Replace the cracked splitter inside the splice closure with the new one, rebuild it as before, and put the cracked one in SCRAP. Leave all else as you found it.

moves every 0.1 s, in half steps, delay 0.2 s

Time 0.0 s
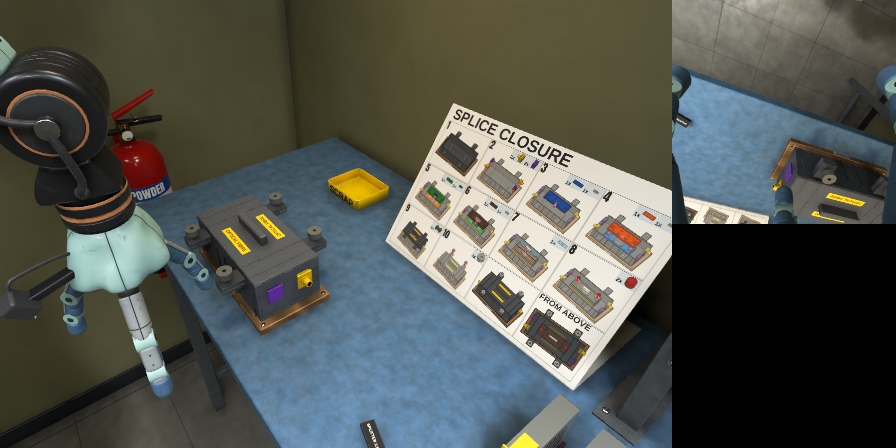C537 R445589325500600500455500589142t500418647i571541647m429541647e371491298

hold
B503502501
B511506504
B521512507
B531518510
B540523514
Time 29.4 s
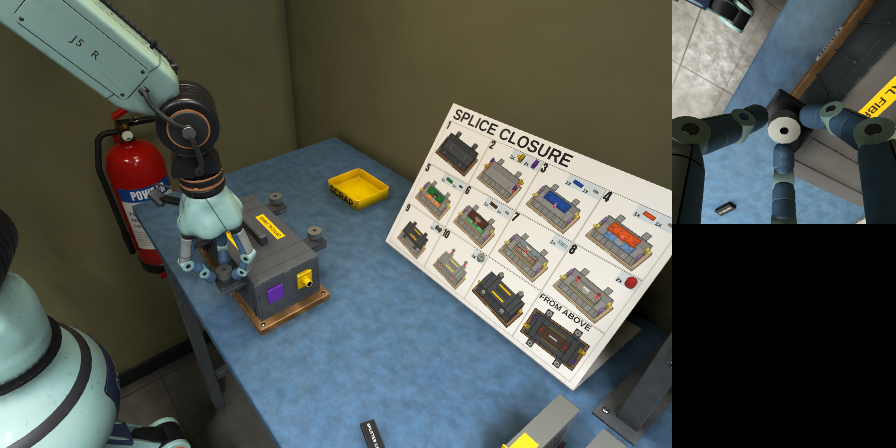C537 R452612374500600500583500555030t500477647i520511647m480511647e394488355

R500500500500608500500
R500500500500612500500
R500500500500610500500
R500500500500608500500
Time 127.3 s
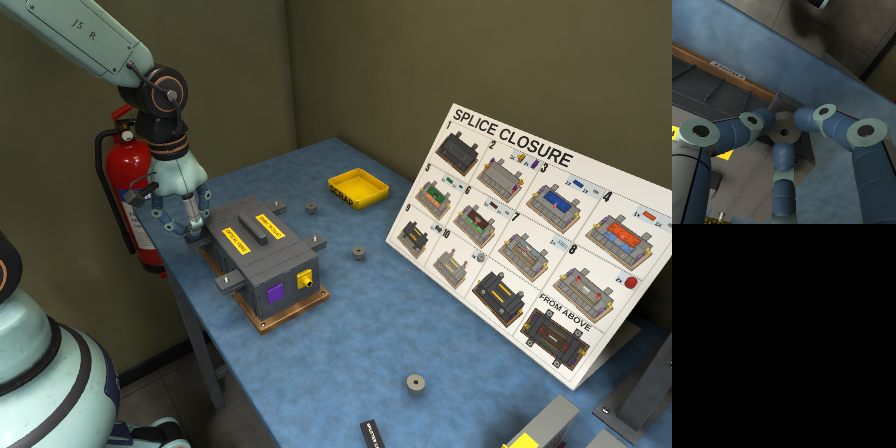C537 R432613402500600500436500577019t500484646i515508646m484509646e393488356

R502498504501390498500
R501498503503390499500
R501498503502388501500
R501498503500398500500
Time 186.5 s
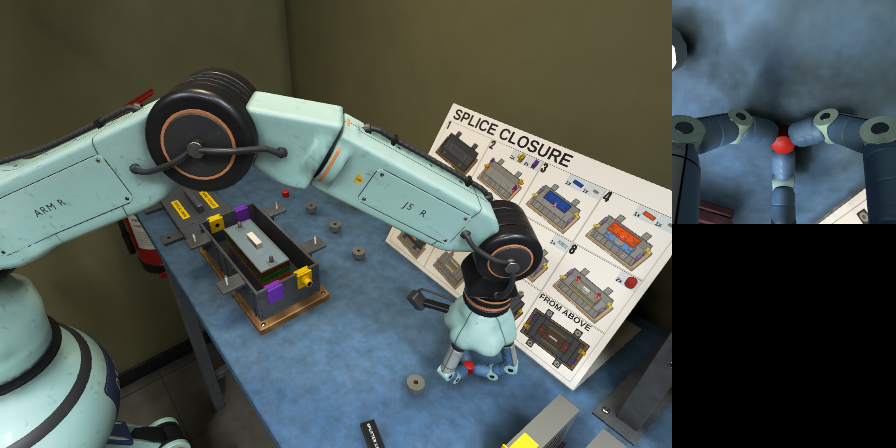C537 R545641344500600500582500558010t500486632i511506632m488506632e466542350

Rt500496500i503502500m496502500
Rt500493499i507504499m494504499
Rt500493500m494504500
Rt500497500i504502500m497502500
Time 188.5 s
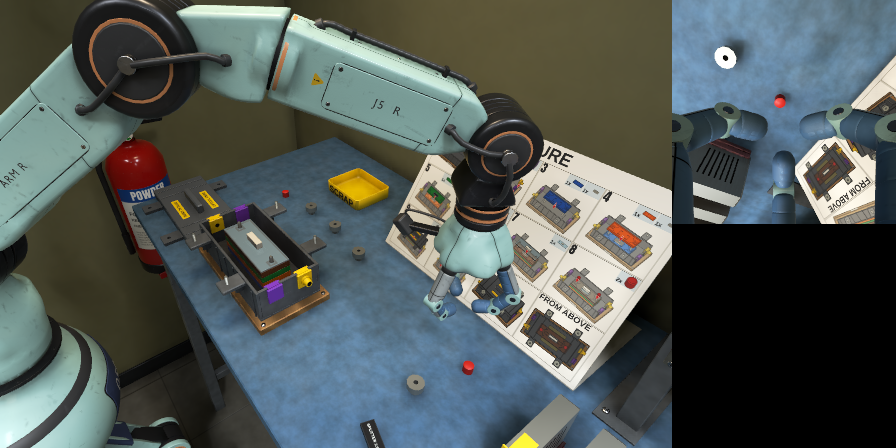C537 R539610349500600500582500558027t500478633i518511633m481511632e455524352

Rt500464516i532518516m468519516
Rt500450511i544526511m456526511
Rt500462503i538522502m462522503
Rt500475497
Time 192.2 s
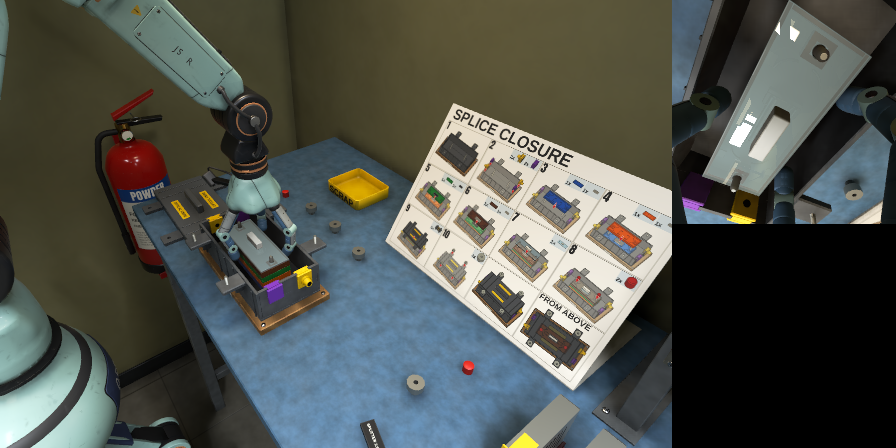C537 R462623402500600500582500558088t500447647i545526647m455526647e413496370

Rt500513500i491495500m509495500
hold
Rt500512500
Rt500513499i494496499m506496499
Rt500514498i493493499m507493498
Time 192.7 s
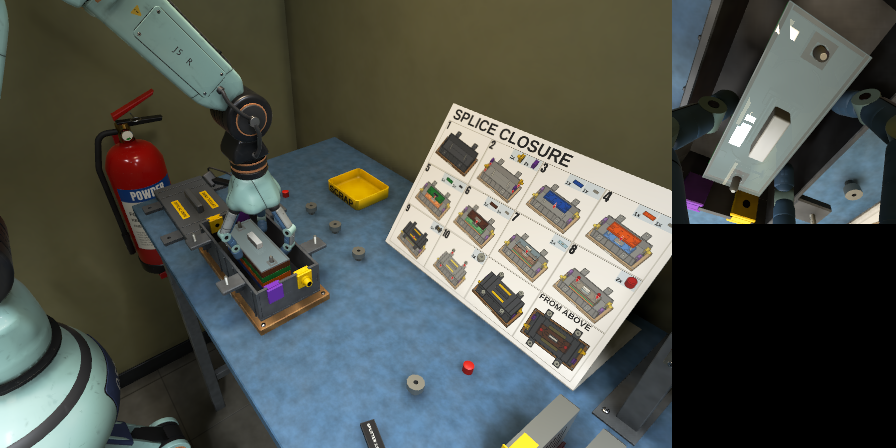C537 R462623402500600500582500558075t500454647i539523647m461523647e413496370

Rt500513498i492492499m508491498
Ri493491499m507490498
Ri493489498m506489498
Ri494488498m506488498
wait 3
R500490500
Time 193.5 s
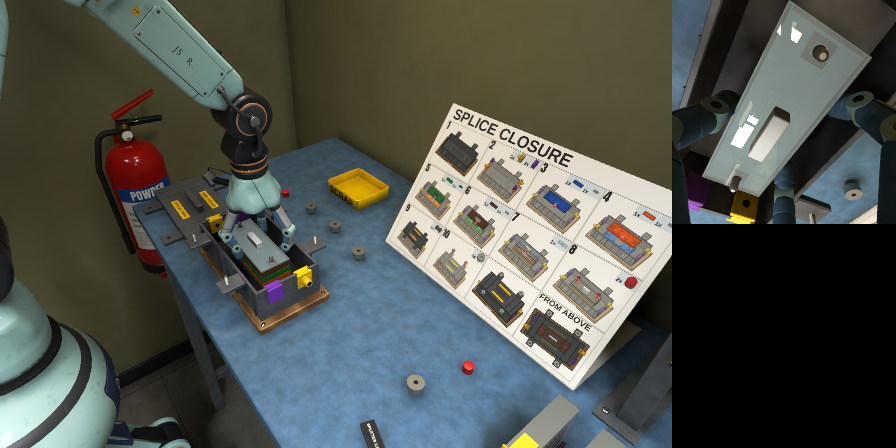C537 R462623403500600500582500558071t500455648i537521647m463521646e413496370

R500480500
R500474500
R500474500
R500474500
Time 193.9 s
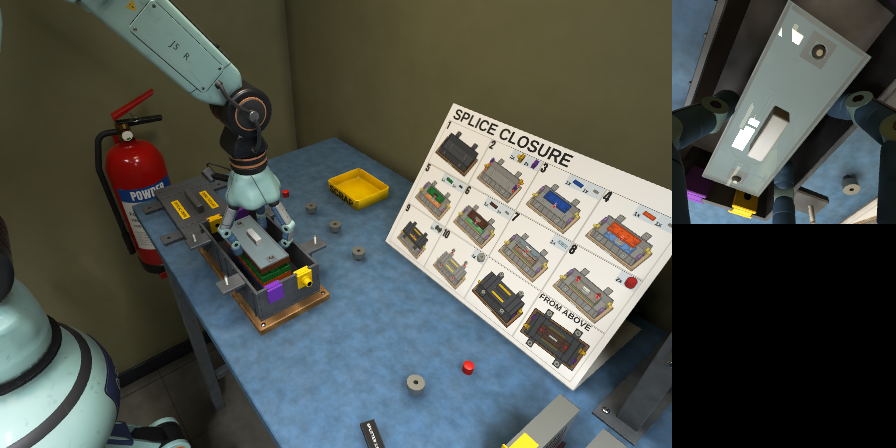C537 R462621403500600500582500558071t500454648i537521647m463521646e412495369

R500472500
R500474500
R501474498
R509468496
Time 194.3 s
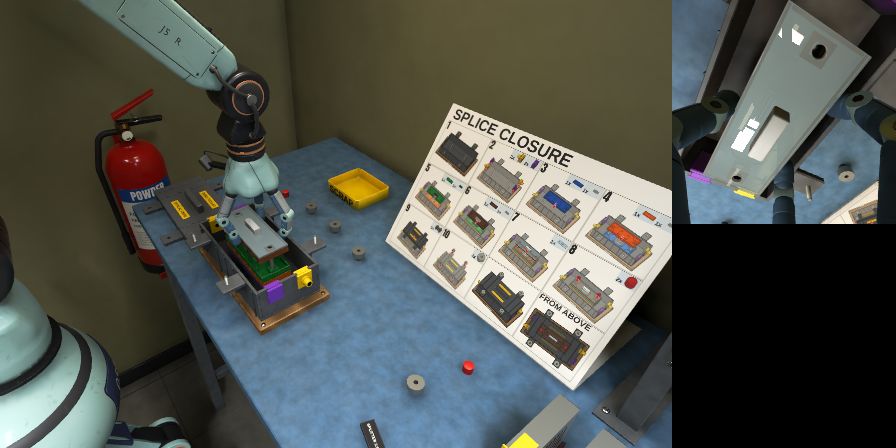C537 R462615403500600500582500558071t500454648i537521647m463521646e409493367

R520466494
R544478483
R568494475
R580504471
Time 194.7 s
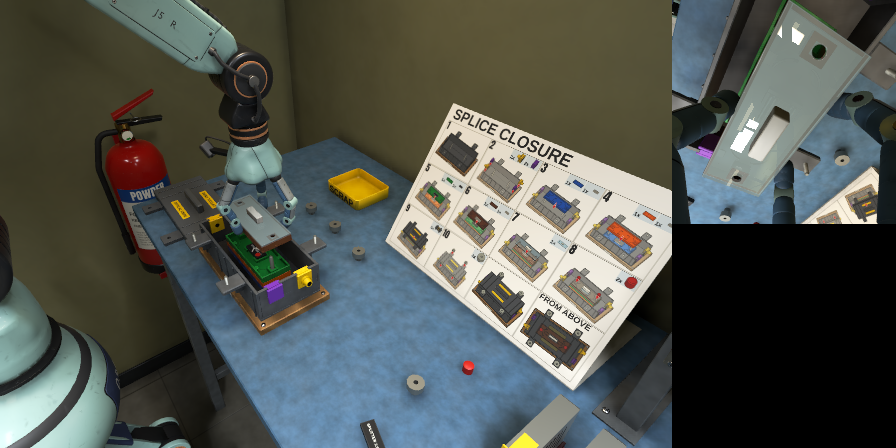C537 R464608402500600500582500558071t500454648i537521647m463521646e406492364

R583504470
R584504468
R584506468
R586506469
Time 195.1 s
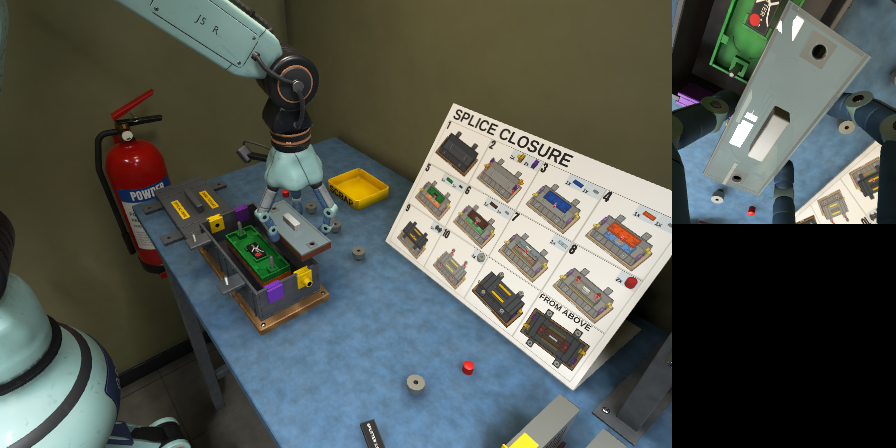C537 R483608394499600500582500558071t500454648i537521647m463521646e415496366

R586504469
R584504468
R584506468
R584506468
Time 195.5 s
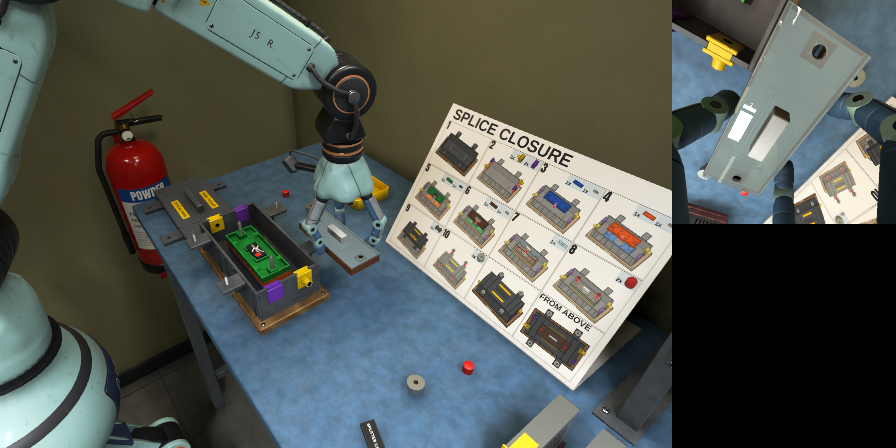C537 R502609387499600500582501558071t500454648i537521647m463521646e428502366

R583508470
R578520471
R568536475
R544558483
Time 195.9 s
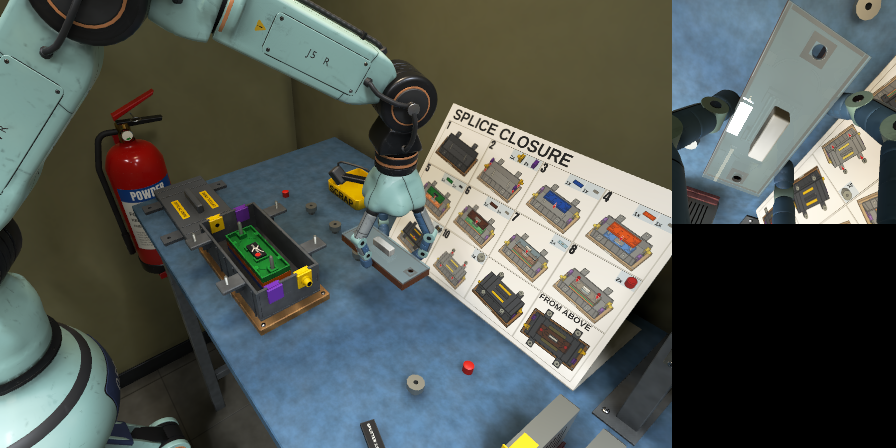C537 R520611380499600500582501558071t500454648i537521647m463521646e441511365

R521574492
R509574496
R507566497
R504552498
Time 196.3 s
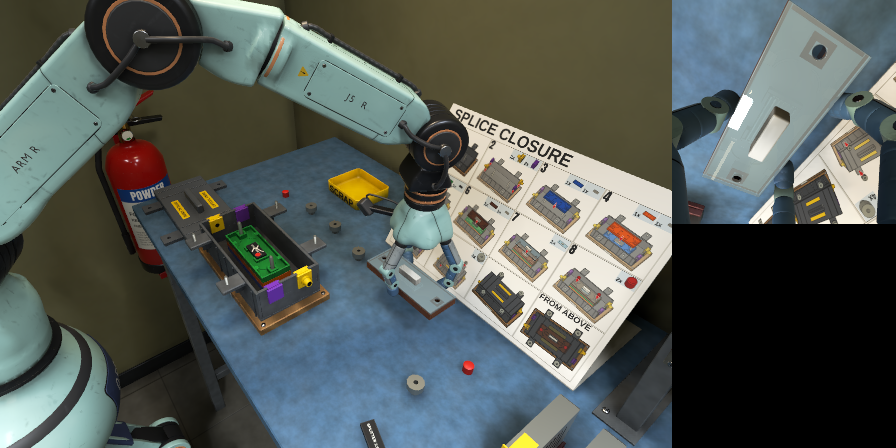C537 R529624377499600500582501558071t500454648i537521647m463521646e451522365

R501538498
R500526500
R499518502
R499514502
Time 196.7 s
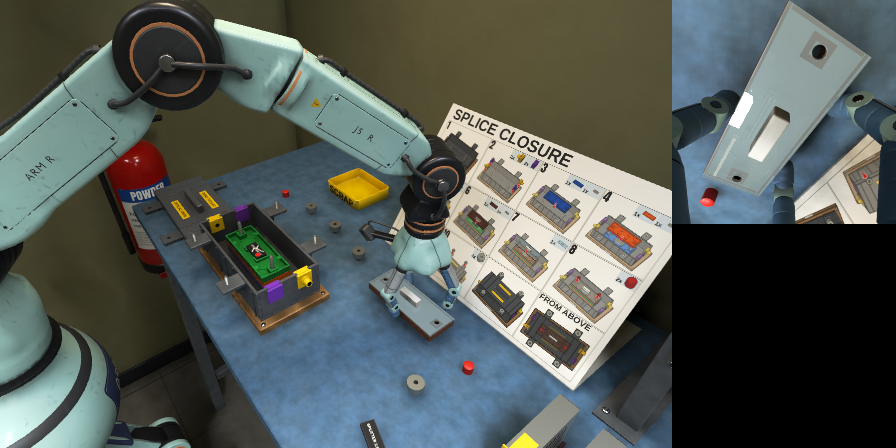C537 R530635376500600500582500558071t500454648i537521647m463521646e455528365

R500512500
hold
Rm501500500
Ri495492499
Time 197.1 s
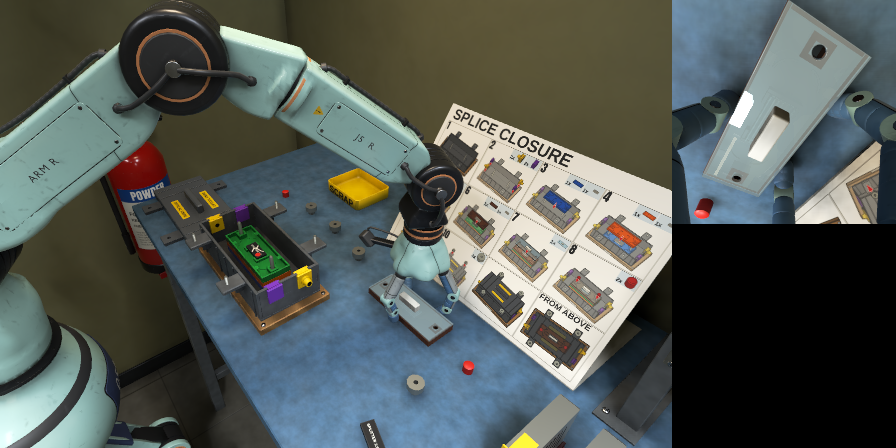C537 R530637376500600500582500558071t500454648i537521647m463521646e456529365

Rm501499500
Rt500510498i497495499
Rt500503500i499498500m500498500
R500502500t500498500i501500500m499500500
Rt500496500i502501500m497501500
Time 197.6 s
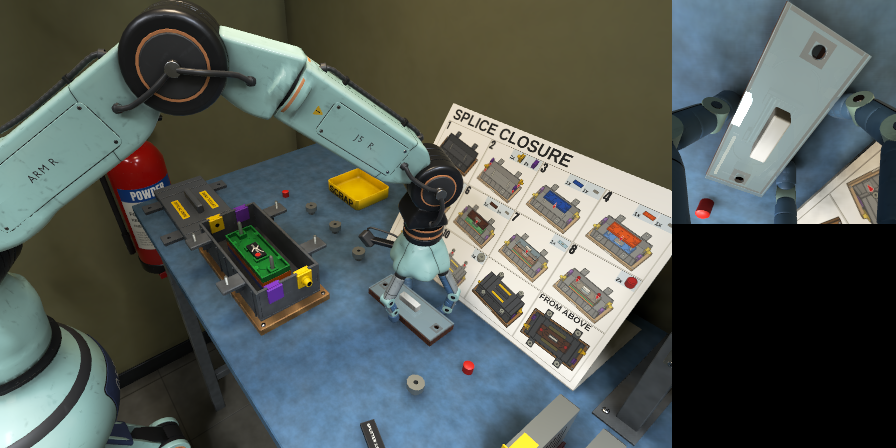C537 R530637376500600500582500558071t500455648i537521647m463523646e456529365

R500498500t500495500i504502500m495502500
R500486500t500492499i510505500m490504500
R500470500t500495499m492503500
R500462500t500498499i505502500
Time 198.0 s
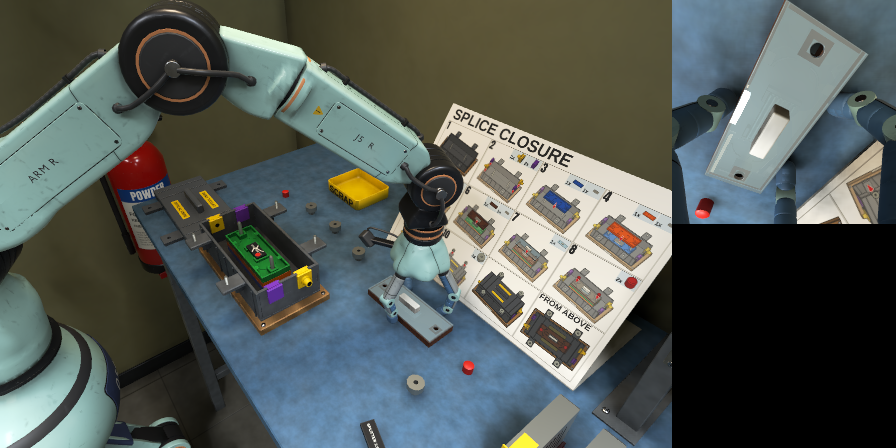C537 R530637376500600500582500558077t500451648i539523647m461524646e456529365

R500462500t500501500m499500500
R500476500
hold
hold
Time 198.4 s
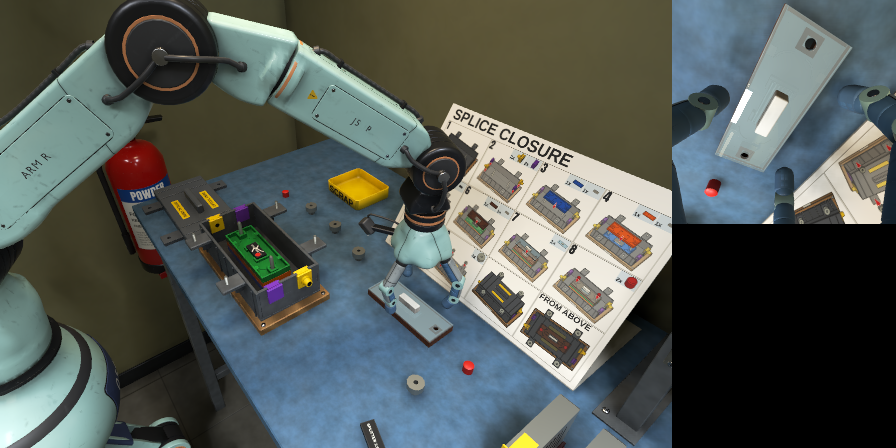C537 R529631376500600500582500558091t500446647i546526647m454527646e454526365

R486482503500488500500t500506500i495497500m505497500
R471458508500474500500t500512500i490494500m510494500
R455434514500460500500t500511500i490494500m510494500
R439422521502446501500t500512500i489494500m510494500
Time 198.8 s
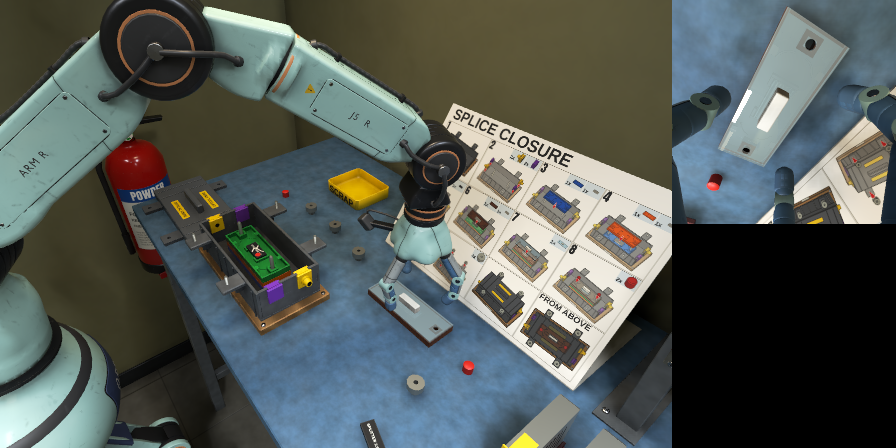C537 R528628376500600500579500561088t500448647i545526647m455526647e452524365

R417434526502438501500t500512500i489494500m510494500
R400458531499434502500t500513500i489494500m510494500
R390480535499436502500t500513500i489494500m510494500
R385492536499436502500t500512500i489494500m510494500
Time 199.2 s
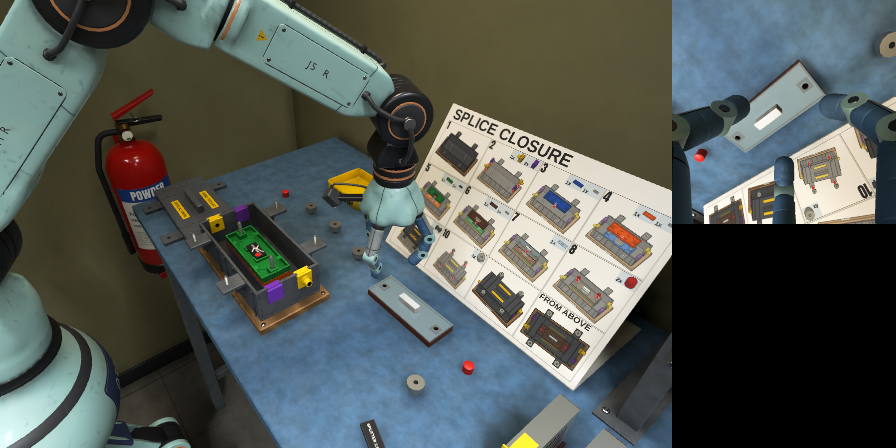C537 R518614380500600500556499583062t500462647i534519647m466520647e439510365

R385498536499438502500t500506500i495497500m509495500
R388500535501440503500t500503500i495497500m505497500
R388500535501438503500t500503499i497498499m502499499
R390502535502440501500t500507497i491495496m506496497
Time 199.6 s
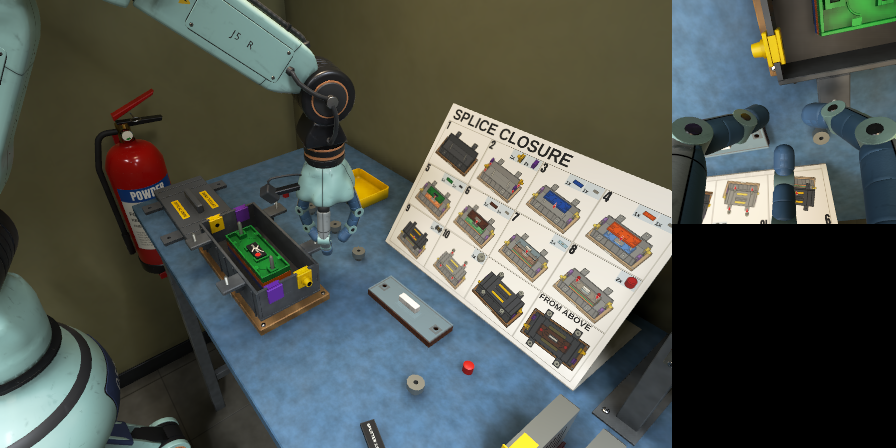C537 R490610389501600499504501600030t500479647i520512647m479512647e422499366

R405508530502446501500t500500499i499499500m501499500
R424516523501450503500t500498501m500500501
R456524513501462503500
R485528505499478502500
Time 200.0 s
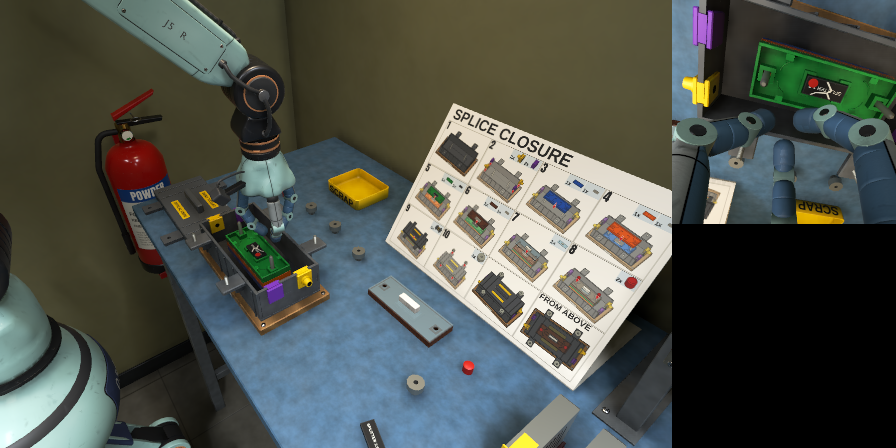C537 R467611397501600500460500592018t500483645i515508645m484509645e408493364

R499518502500490500500
hold
hold
R500516500
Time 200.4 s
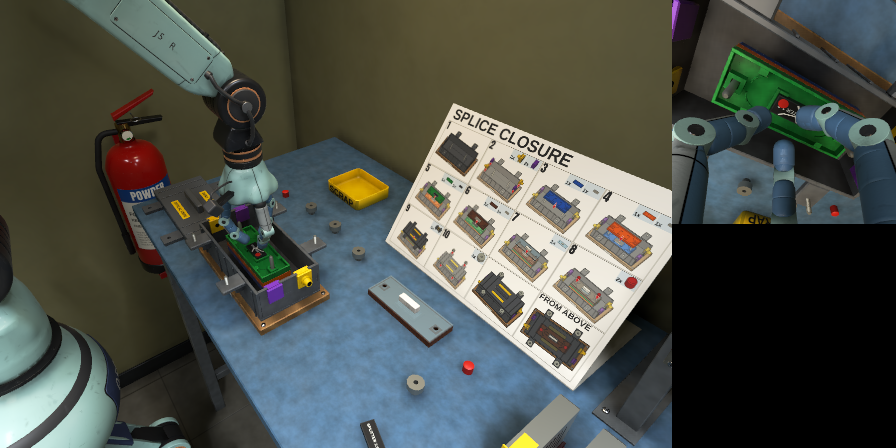C537 R461616398500600499443501582024t500480647i517509647m483510647e408493365

R500532500
R500534500
R500526500
R500514500
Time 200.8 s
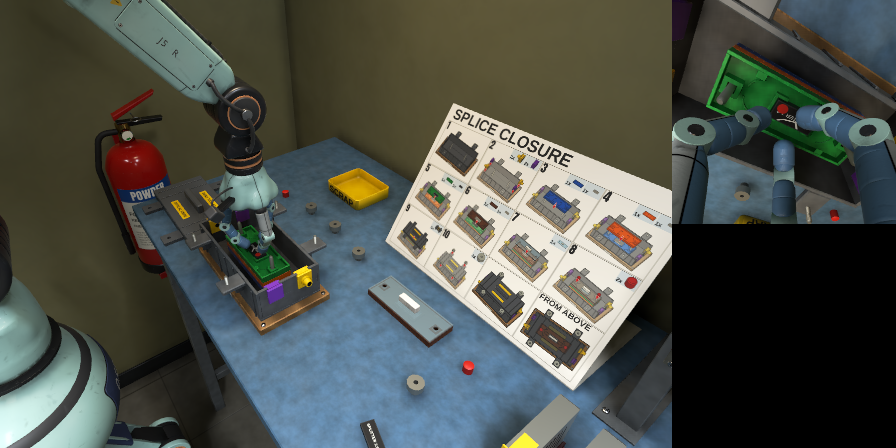C537 R461618398500600500442500582024t500480647i517509647m483510647e410494367

hold
hold
hold
Ri493496498m507496498
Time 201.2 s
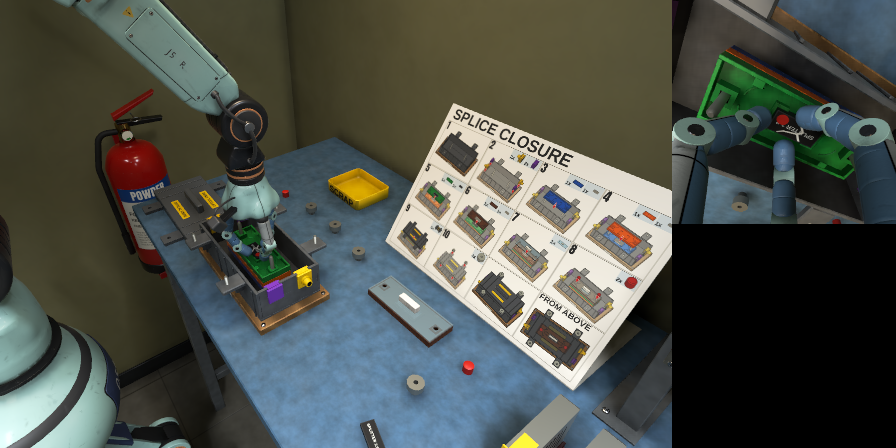C537 R461623399500600500442500582024t500480647i517509647m483510647e412495368

hold
Ri493496498m506496498
Ri492497497m507497498
Rm508497497
hold
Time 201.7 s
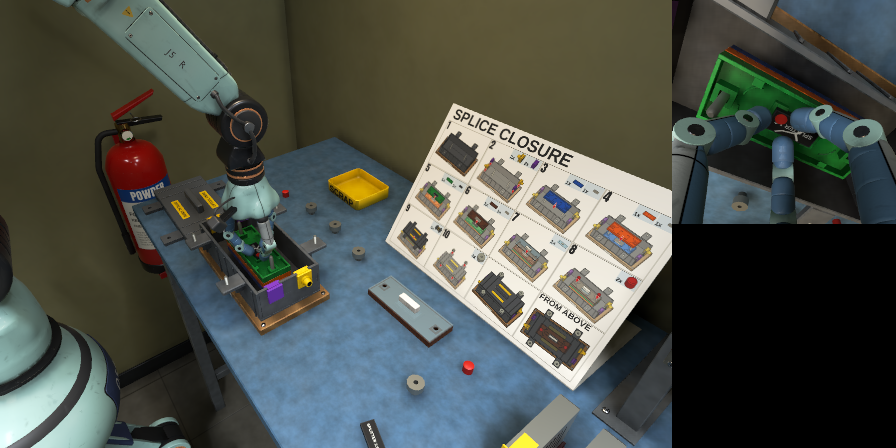C537 R461623399500600500442500582018t500480647i514506646m486507646e412495368

hold
Ri492498496
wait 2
R499500502
R499498502
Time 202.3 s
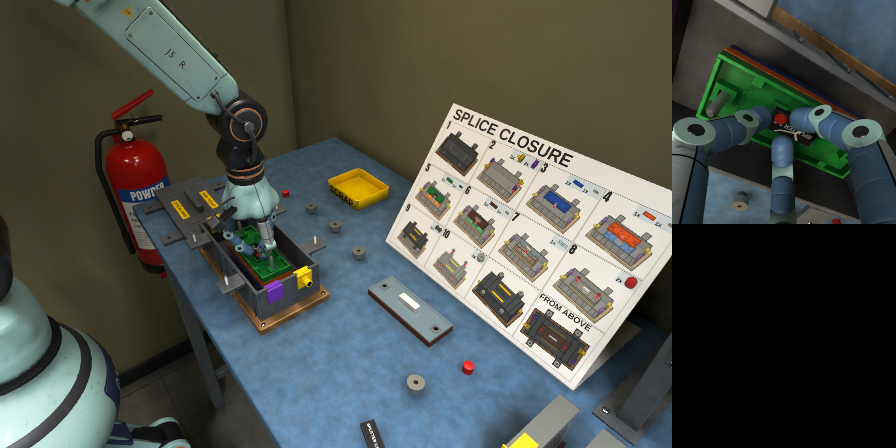C537 R461623399500600500442500582017t500480647i514506646m486506646e412495368

R499490502
R499476502
R500460500
R505448496
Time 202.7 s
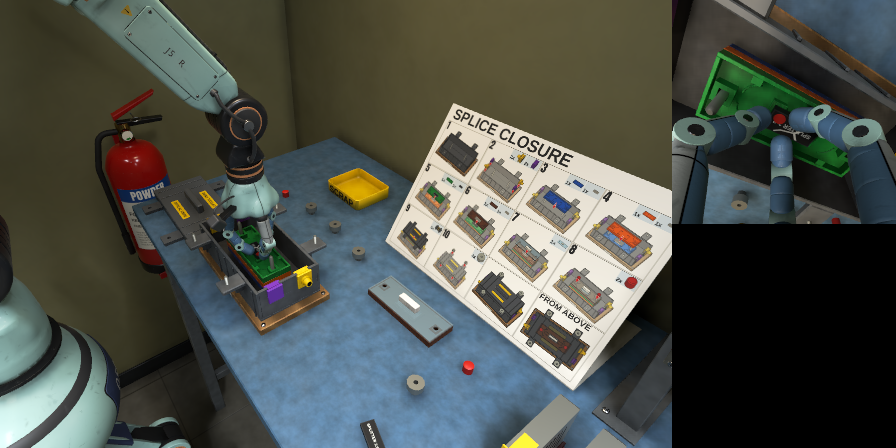C537 R461623399500600500442500582017t500480647i513505646m486506646e412495368

R524446477
R547452456
R567472436
R579492425499498502500
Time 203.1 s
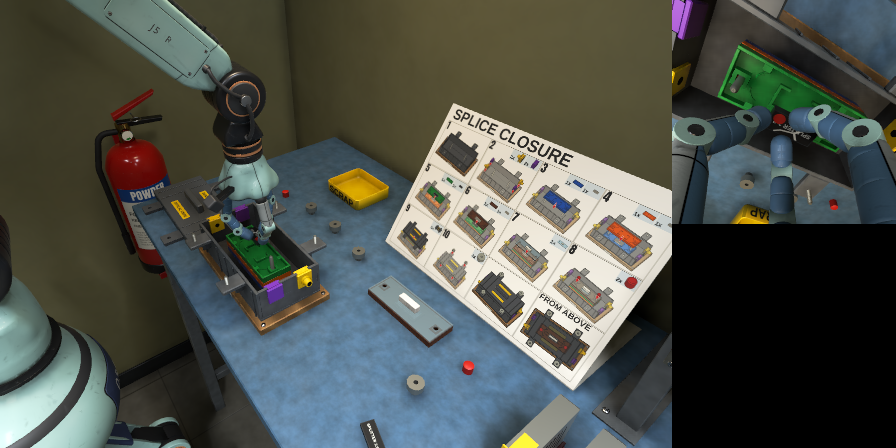C537 R463612397500600500442500582017t500480647i513505646m486506646e406492364

R582500419
R583502418500500500500
R582510419
R581522421
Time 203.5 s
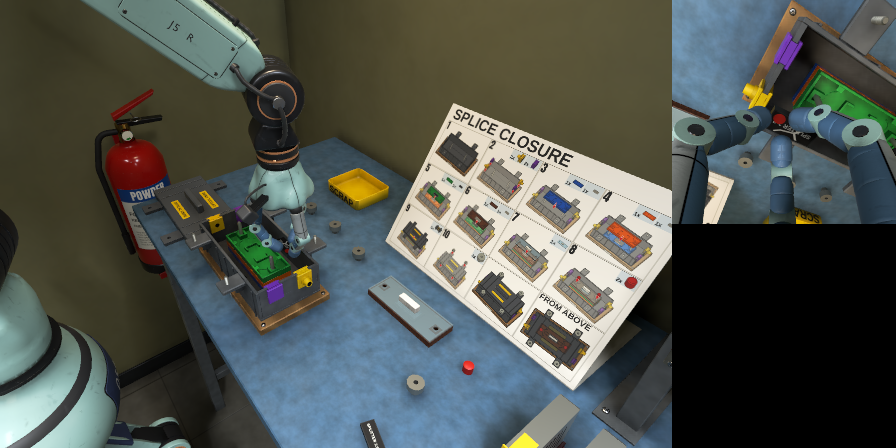C537 R479608381499600500442499581017t500480647i513505646m486506646e412494361

R568550434
R555578447
R544586457
R534580465
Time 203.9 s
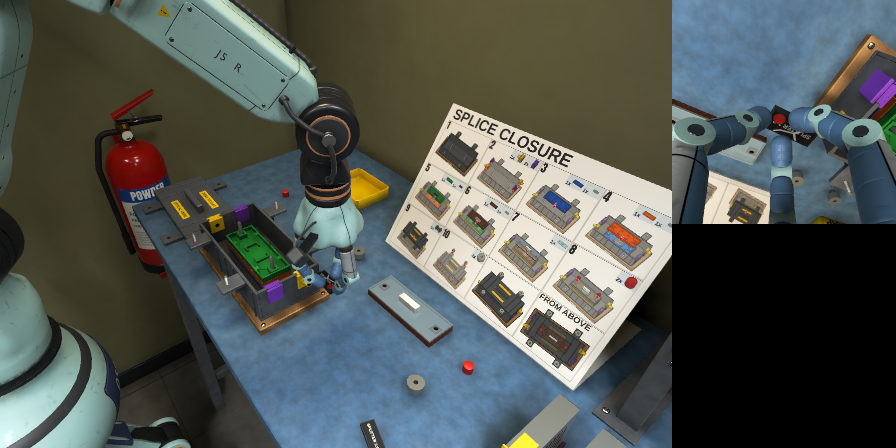C537 R496613364499600501442499581017t500480647i513505646m486506646e426500359

R520564480
R510550492
R502538497
R500526500
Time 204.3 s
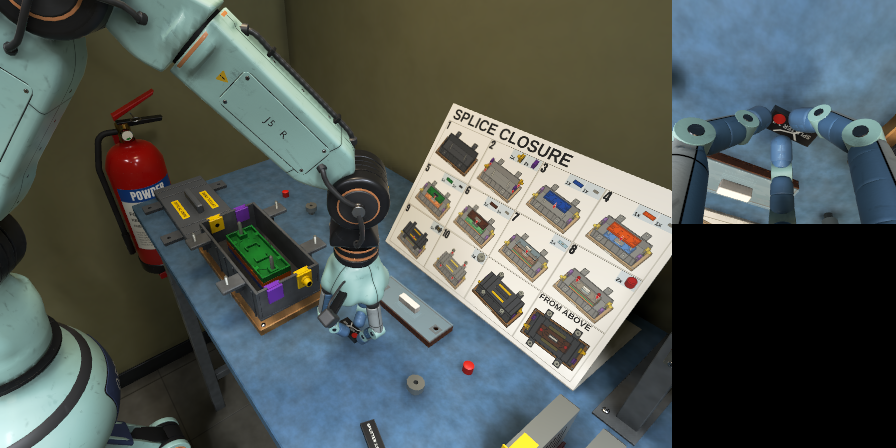C537 R503630356499600501442499581017t500480647i513505646m486506646e440509357

R499512502
hold
hold
hold
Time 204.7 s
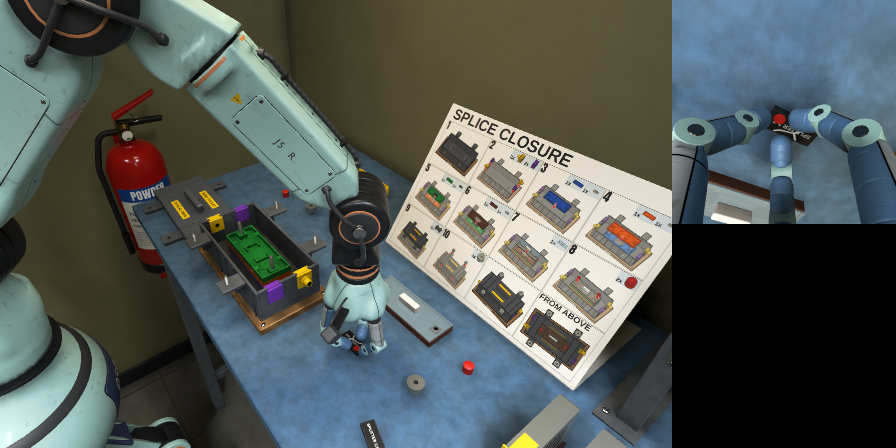C537 R503636356499600500442499581017t500480647i513505646m486505646e443511357

Ri496499498m504499498
Ri499500500m500500501
Rt500498500i502501500m498501500
Ri503502500m497502500
hold
Ri503503501m497503500
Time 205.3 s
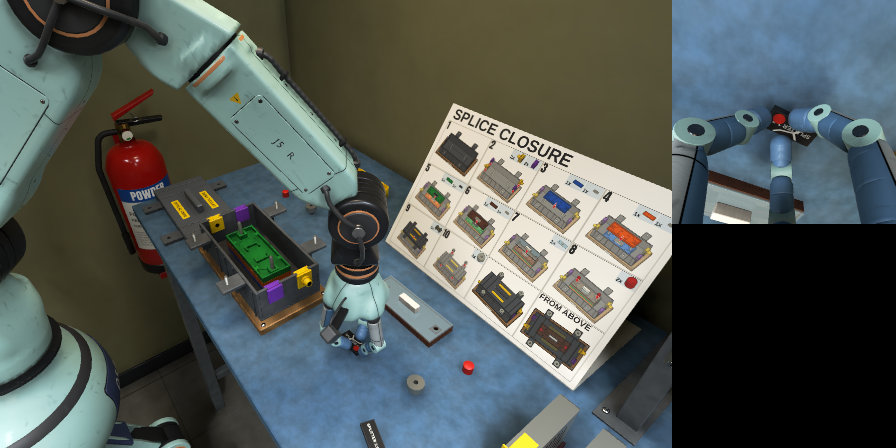C537 R503636356500600500442500581017t500480647i514505646m486505646e443511357

R500492500i502503501m498503500
R500482500t500501500i502503501
R500472500
R500468500m500501500
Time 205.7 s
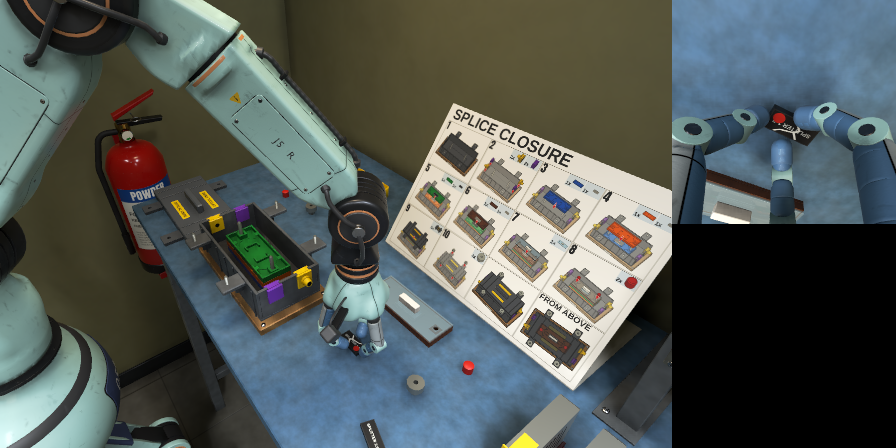C537 R503636356499600500442500581024t500478647i517508646m482508646e442511357

R501474498
hold
hold
hold
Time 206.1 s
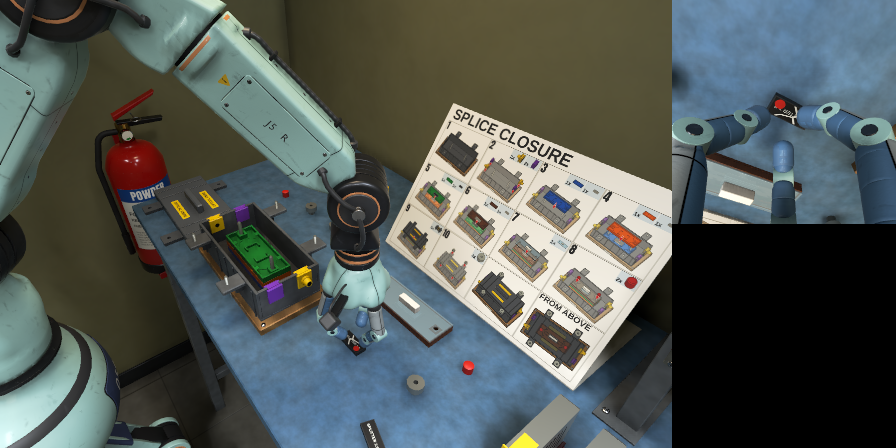C537 R503629356500600500442500581025t500479647i518510647m482510646e439508357

R502488482500506500500t500499500i501501500m499501500
R506478461500512500500
R508482432500518500500
R512490406500522500500
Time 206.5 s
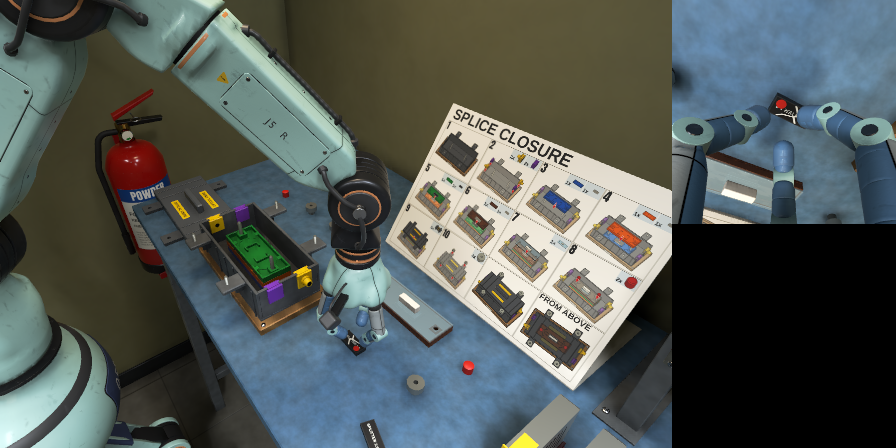C537 R504628354500600500443500582026t500479647i518510647m482510646e439508356

R515496394500524500500
R515500394498524499500
R511506408497522501500
R509512425499518502500
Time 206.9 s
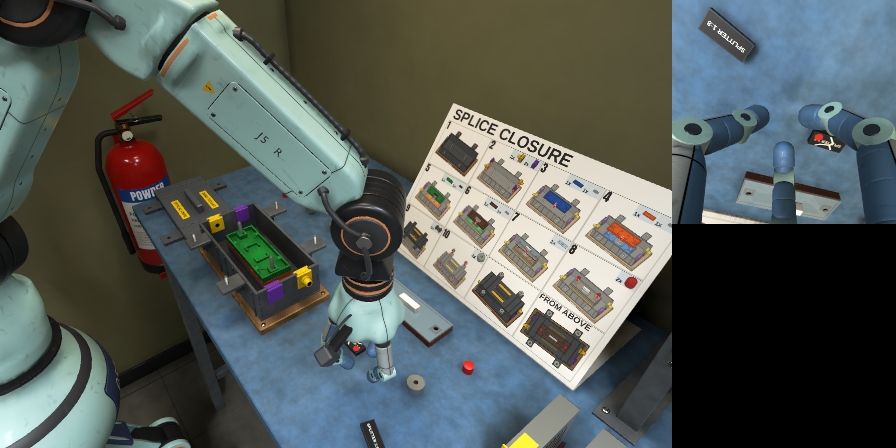C537 R506625335500600501457499590028t500478647i519511647m481511646e440508348

R507518448500512500500
R505520470498508499500
R503512488
hold
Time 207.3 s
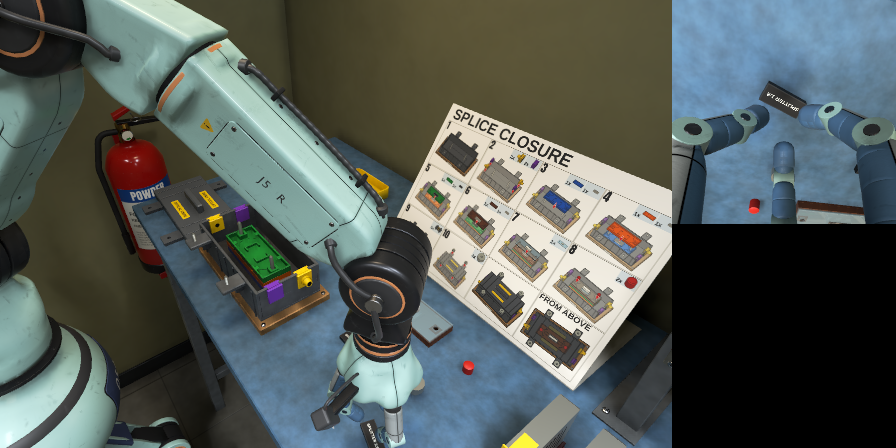C537 R508628318499600501470499595028t500478647i519511647m481511646e443512340

R500500500
hold
R500502500
R498516499
R498530499
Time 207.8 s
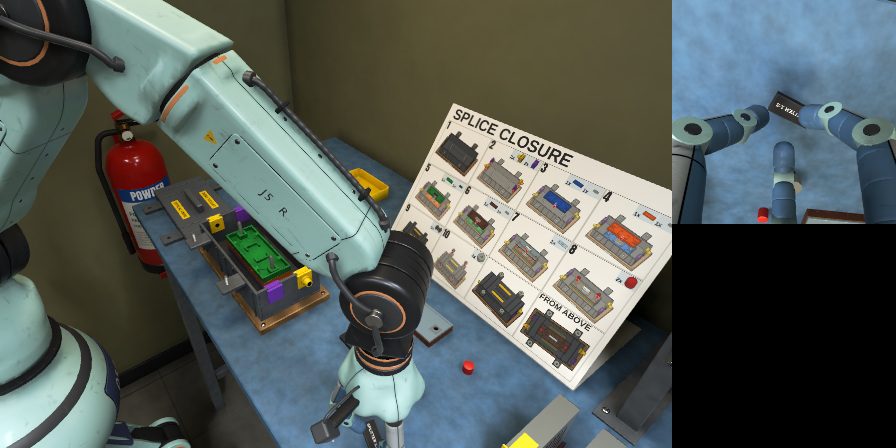C537 R508629317500600500471500596028t500478647i519511647m481511646e444512339

R498532499
R500526500
R500516500
R500504500
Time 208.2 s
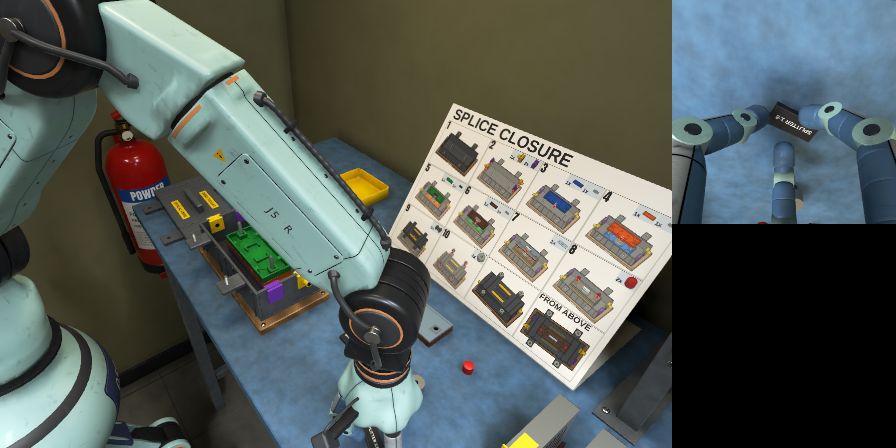C537 R508635316500600500471500596028t500478647i519511647m481511646e446515339

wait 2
Ri496498501m504498501
Ri493496499m506497499
Ri493496498m507496499
Ri492495496m507496497
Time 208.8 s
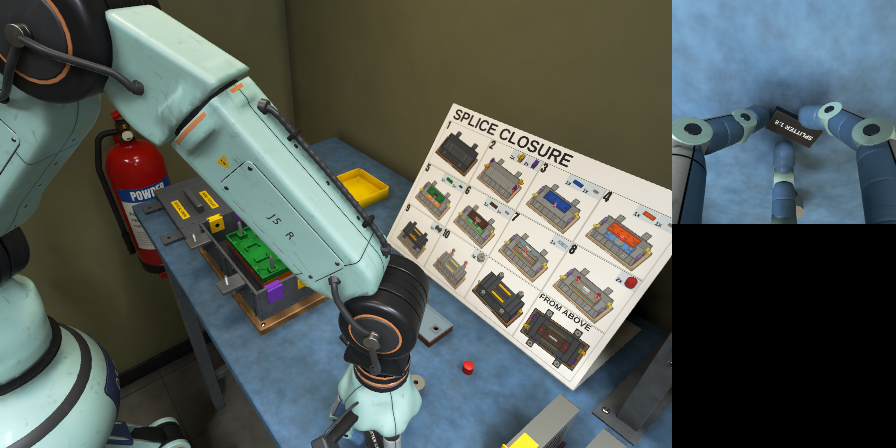C537 R508636316500600500471500596027t500478647i518510647m482511647e447515339

Ri491495496m508496497
Ri490496495m509496496
Ri491498496
Ri491500496m509498496
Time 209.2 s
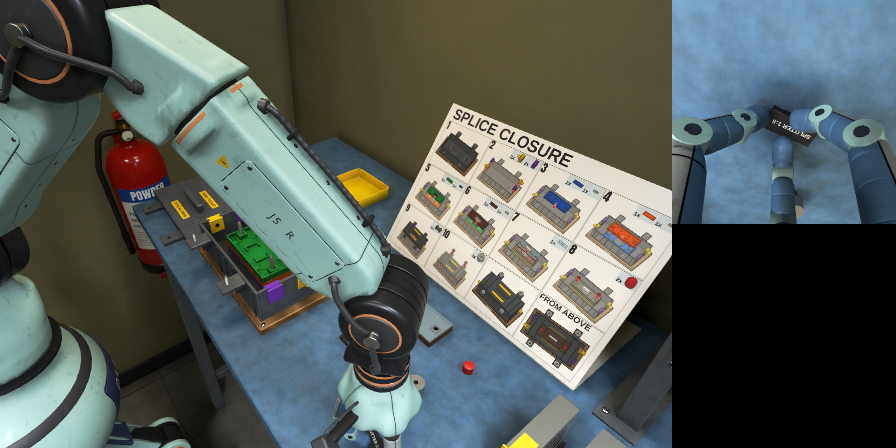C537 R508636316500600500471500596019t500478647i514506646m486507646e447515339

hold
hold
R500492500
R499480502500498500500
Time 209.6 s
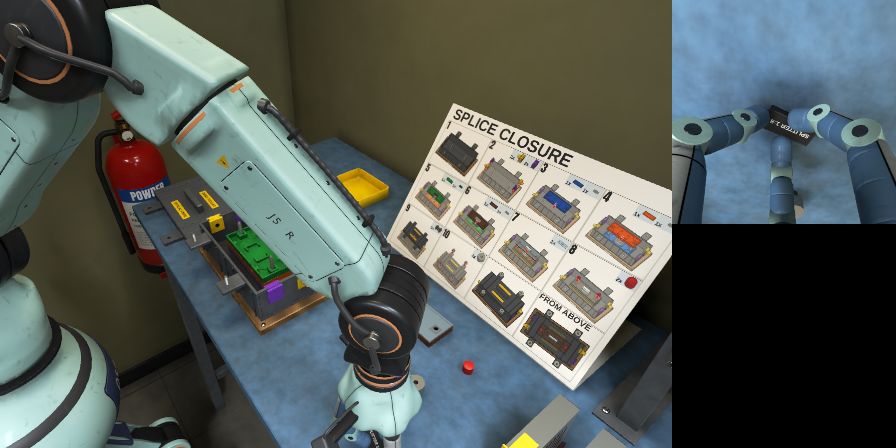C537 R508636316500600500471500596018t500478647i513505645m486506646e447515339

R492456512500496500500
R483434527500494500500
R472418548500492500500
R462414568500490500500
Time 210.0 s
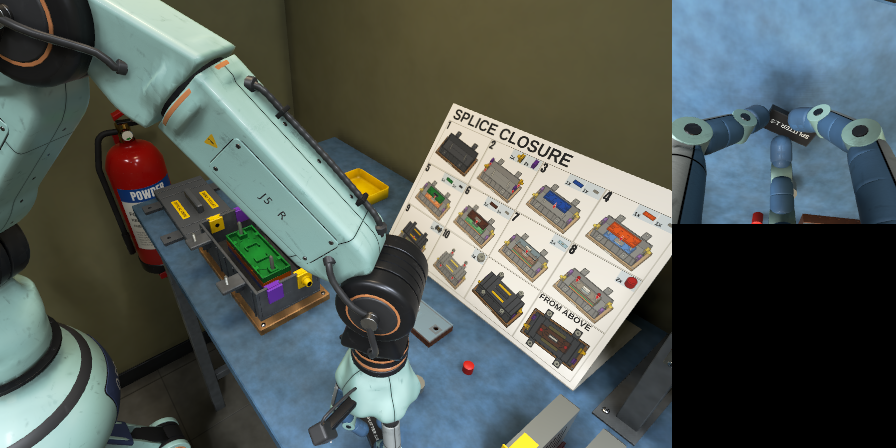C537 R507629318500600500469500595018t500478647i513505646m486506646e444513340

R454424580502490501500
R449438588502492501500
R444466595501492503500
R440490602501490503500
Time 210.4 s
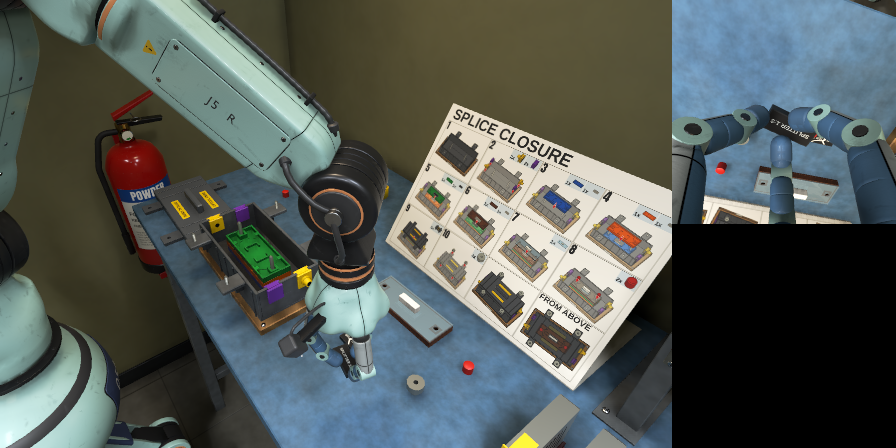C537 R500614331501600500463500593018t500478647i513505646m486506646e430501348

R437500607502490501500
R437500607502490501500
R437500607502490501500
R437500607502492501500
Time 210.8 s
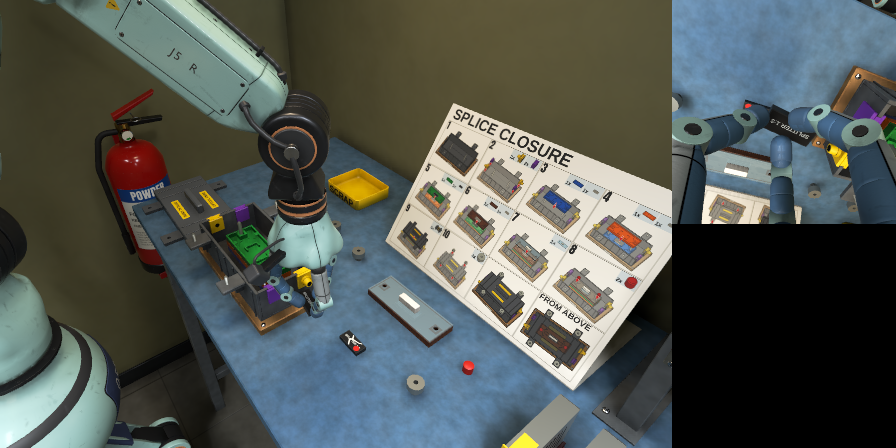C537 R487609353500600500457500590018t500478647i513505646m486506646e417495355

R437500607502492501500
R437500607502490501500
R440502606502490501500
R442508598502490501500
